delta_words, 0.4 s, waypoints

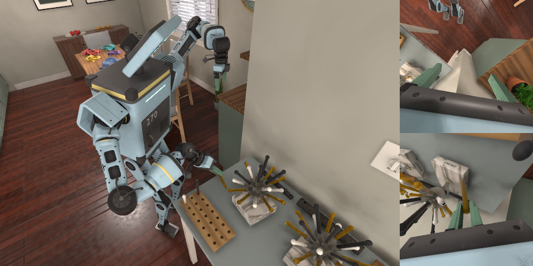R 43 769 626, 68 73 -2, -58 56 58, 16. L 87 525 1056, 0 100 0, 39 0 92, 110. Base. Camera 1742, -4 64 77, 100 6 0

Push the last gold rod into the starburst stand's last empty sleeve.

R right 43 up 22 away 33 tipnear 18 cw 2 tipright 18 close 16 L right 0
